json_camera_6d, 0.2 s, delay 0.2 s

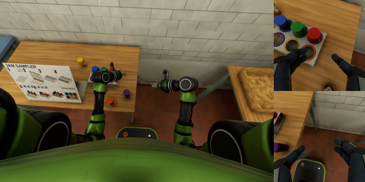R 148 -51 740, -12 -14 98, 98 -18 9, 76, tips 0 -47 145, 12 46 147, -12 46 147. L -155 -113 831, -14 -12 98, 98 -18 11, 64, tips 0 41 145, 12 -40 146, -12 -40 146. Base. Camera 821, 0 -41 -91
{"right": {"position": [0.148, -0.051, 0.740], "rotation": [-0.165, -0.973, -0.163, 0.979, -0.182, 0.089], "gripper": 0.076, "thumb": [0.000, -0.047, 0.145], "index": [0.012, 0.046, 0.147], "middle": [-0.012, 0.046, 0.147]}, "left": {"position": [-0.155, -0.113, 0.831], "rotation": [-0.161, -0.976, -0.143, 0.977, -0.178, 0.115], "gripper": 0.064, "thumb": [0.000, 0.041, 0.145], "index": [0.012, -0.040, 0.146], "middle": [-0.012, -0.040, 0.146]}, "base": [0.000, 0.000, 0.000]}

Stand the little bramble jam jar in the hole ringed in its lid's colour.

{"right": {"position": [0.148, -0.051, 0.740], "rotation": [-0.165, -0.973, -0.163, 0.979, -0.182, 0.089], "gripper": 0.077, "thumb": [0.000, -0.047, 0.145], "index": [0.012, 0.046, 0.147], "middle": [-0.012, 0.046, 0.147]}, "left": {"position": [-0.115, -0.048, 0.795], "rotation": [0.130, -0.983, -0.128, 0.990, 0.136, -0.039], "gripper": 0.072, "thumb": [0.000, 0.046, 0.145], "index": [0.012, -0.045, 0.146], "middle": [-0.012, -0.044, 0.146]}, "base": [0.000, 0.000, 0.000]}
